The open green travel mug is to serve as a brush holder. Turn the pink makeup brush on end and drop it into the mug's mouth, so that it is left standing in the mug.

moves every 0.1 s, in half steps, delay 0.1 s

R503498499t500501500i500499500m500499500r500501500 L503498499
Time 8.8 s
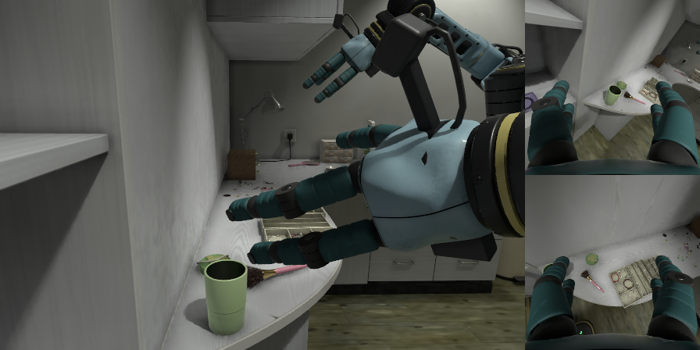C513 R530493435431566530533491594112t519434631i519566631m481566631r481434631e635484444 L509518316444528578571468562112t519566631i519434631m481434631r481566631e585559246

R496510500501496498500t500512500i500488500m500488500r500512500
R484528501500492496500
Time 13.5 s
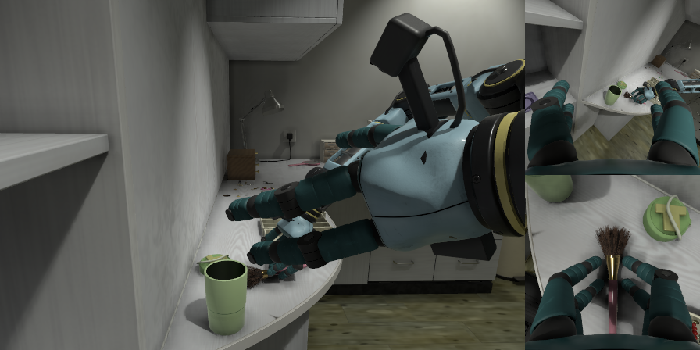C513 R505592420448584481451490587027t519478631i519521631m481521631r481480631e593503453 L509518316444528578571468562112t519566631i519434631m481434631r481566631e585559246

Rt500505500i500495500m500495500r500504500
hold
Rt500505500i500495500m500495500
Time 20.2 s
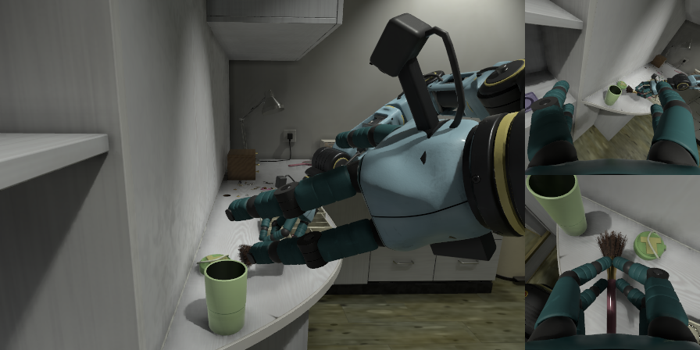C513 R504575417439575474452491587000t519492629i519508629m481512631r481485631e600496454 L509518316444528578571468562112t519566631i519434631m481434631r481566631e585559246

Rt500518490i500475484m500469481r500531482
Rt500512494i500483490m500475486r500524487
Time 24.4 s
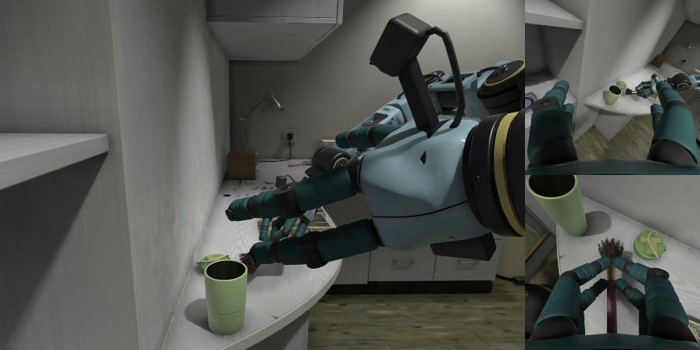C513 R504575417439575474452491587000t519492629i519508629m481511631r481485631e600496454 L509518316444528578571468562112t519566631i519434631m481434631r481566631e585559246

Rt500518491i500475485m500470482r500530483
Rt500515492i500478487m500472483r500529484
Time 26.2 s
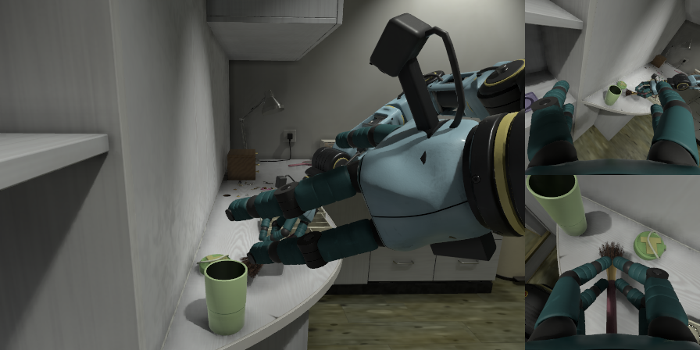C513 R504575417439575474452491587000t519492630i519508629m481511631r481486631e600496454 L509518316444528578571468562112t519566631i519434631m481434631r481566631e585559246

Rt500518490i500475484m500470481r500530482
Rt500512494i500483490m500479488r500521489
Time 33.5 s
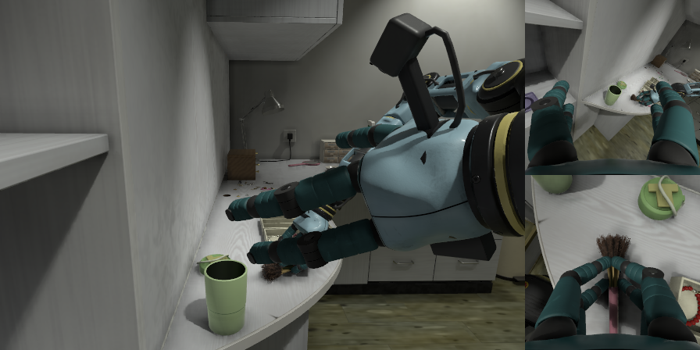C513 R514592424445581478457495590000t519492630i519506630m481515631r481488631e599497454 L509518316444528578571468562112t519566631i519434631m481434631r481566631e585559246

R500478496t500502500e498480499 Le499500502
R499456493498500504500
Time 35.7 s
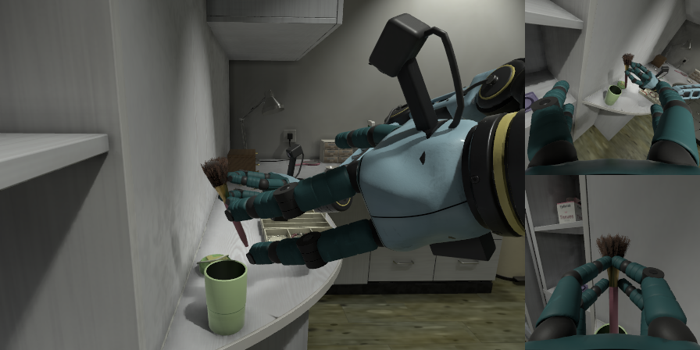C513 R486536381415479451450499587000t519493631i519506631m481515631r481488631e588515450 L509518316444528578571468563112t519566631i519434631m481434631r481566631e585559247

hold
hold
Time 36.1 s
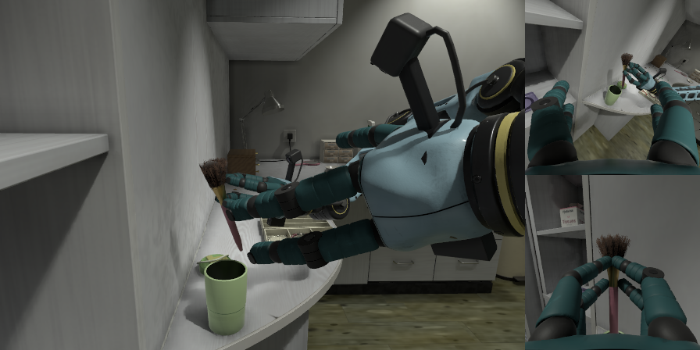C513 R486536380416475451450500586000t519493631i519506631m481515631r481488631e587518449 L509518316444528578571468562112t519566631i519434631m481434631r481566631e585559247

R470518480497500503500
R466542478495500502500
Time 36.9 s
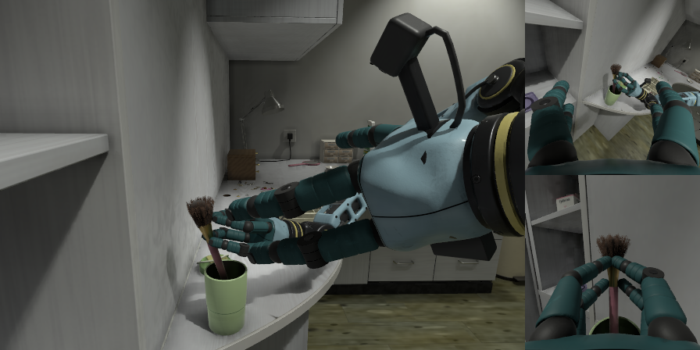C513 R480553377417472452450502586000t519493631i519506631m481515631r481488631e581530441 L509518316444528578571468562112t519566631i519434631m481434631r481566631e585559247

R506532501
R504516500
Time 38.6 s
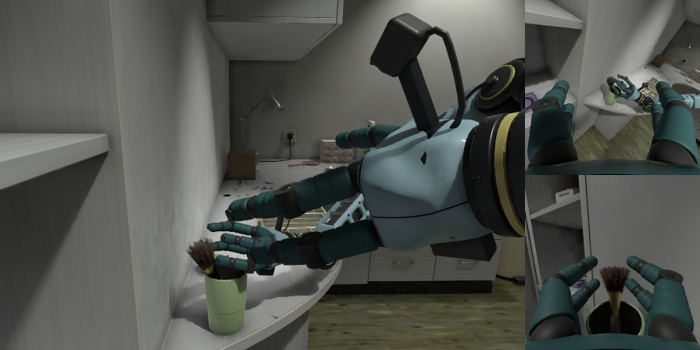C513 R482558377417472452450502586044t519469631i519530631m481530631r481470631e581532440 L509518316444528578571468562112t519566631i519434631m481434631r481566631e585559247

R555460529
R566450534
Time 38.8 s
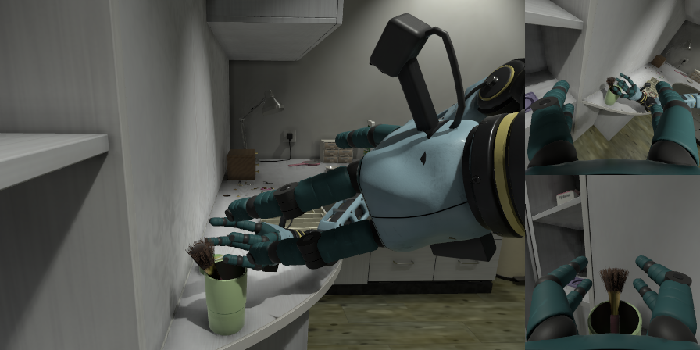C513 R484557379417472452450502587066t519458631i519540631m481540631r481460631e583530442 L509518316444528578571468562112t519566631i519434631m481434631r481566631e585559247

R568444538
R571438537
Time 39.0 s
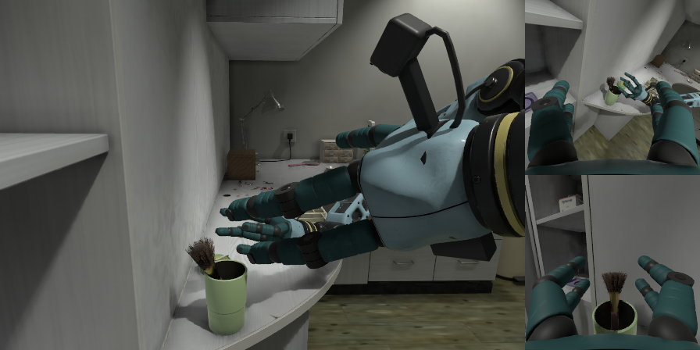C513 R489553382416473452450502587069t519457631i519542631m481542631r481458631e587525446 L509518316444528578571468562112t519566631i519434631m481434631r481566631e585559247

R567434535
R557442530
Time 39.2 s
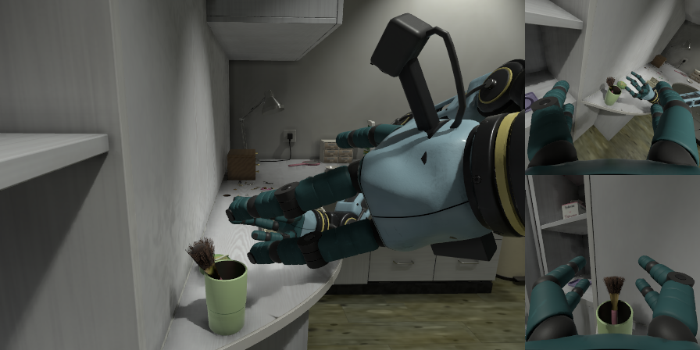C513 R495548385416473452450502587069t519457631i519542631m481543631r481457631e590518449 L509518316444528578571468562112t519566631i519434631m481434631r481566631e585559247

R545452523
R527470512
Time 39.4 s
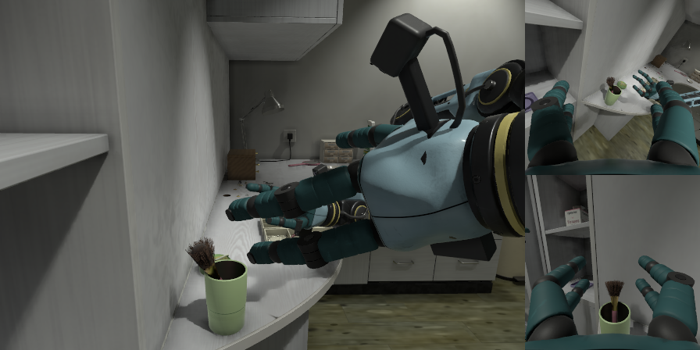C513 R500543388416473452450502587069t519457631i519543631m481543631r481457631e594510452 L509518316444528578571468562112t519566631i519434631m481434631r481566631e585559247

hold
hold
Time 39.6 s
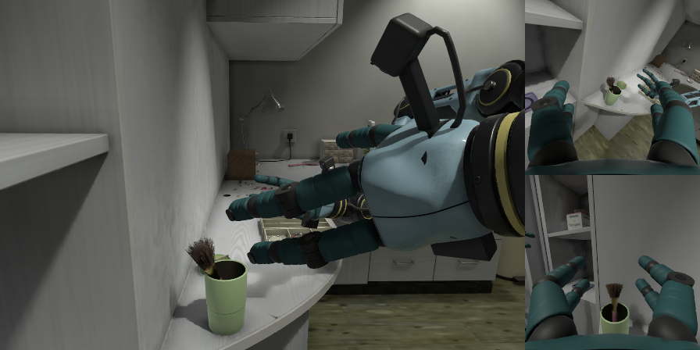C513 R503540390416473452450502587069t519457631i519543631m481543631r481457631e595506453 L509518316444528578571468562112t519566631i519434631m481434631r481566631e585559247

hold
R503498499
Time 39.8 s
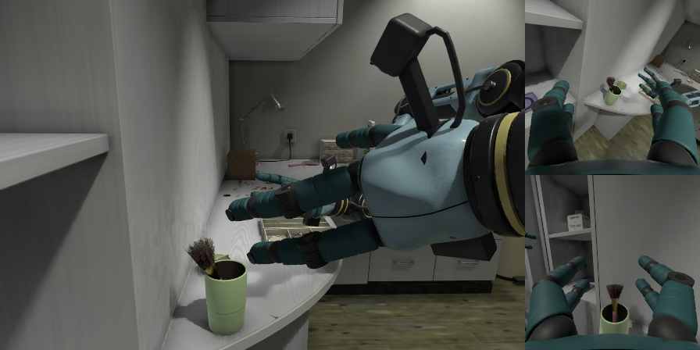C513 R504539390417472452450502586069t519457631i519543631m481543631r481457631e595505453 L509518316444528578571468562112t519566631i519434631m481434631r481566631e585559247

hold
hold
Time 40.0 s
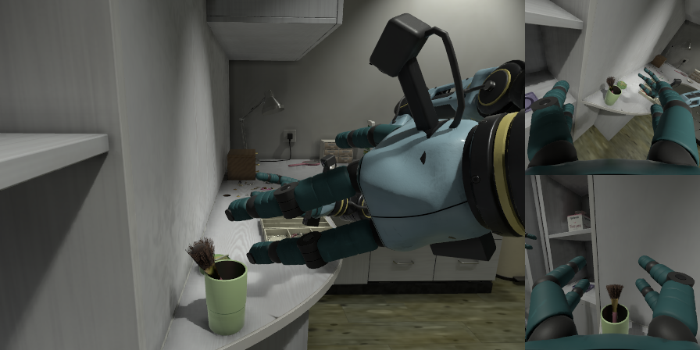C513 R504539390417472452450502586069t519457631i519543631m481543631r481457631e595505453 L509518316444528578571468562112t519566631i519434631m481434631r481566631e585559247

hold
hold
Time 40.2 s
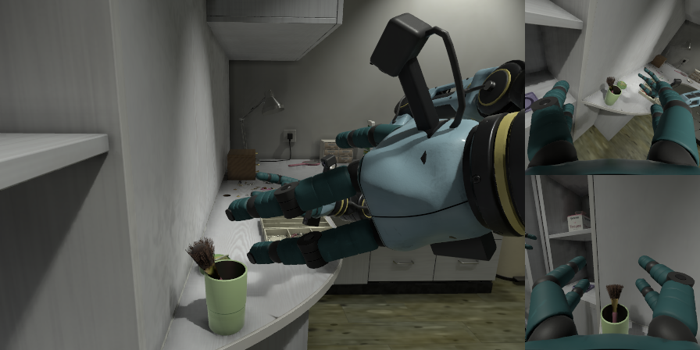C513 R504539390417472452450502586069t519457631i519543631m481543631r481457631e595505453 L509518316444528578571468562112t519566631i519434631m481434631r481566631e585559247

hold
hold
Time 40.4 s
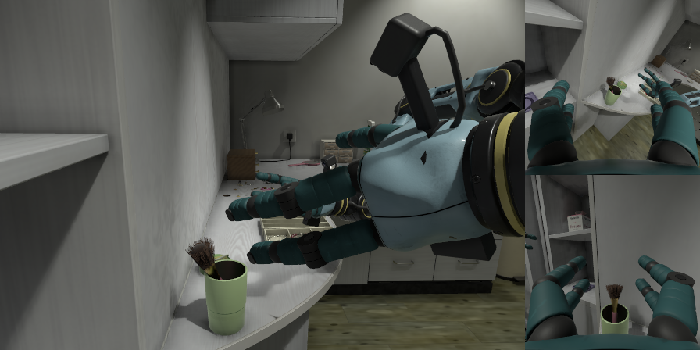C513 R504539390417472452450502586069t519457631i519543631m481543631r481457631e595505453 L509518316444528578571468562112t519566631i519434631m481434631r481566631e585559247

done
